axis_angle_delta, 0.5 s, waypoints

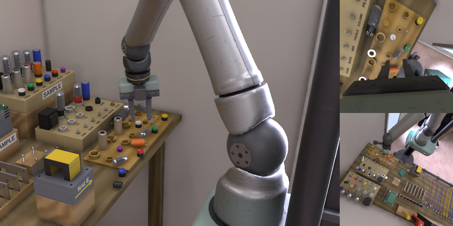R 422 -292 83, -2 -10 -99, -87 -50 7, 35. Camera -54 745 660, 31 -84 -44, -93 -36 3

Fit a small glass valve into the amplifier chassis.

position: -0.3 -1.3 -1.0; rotation: -0.22 -0.11 -0.97 38.1
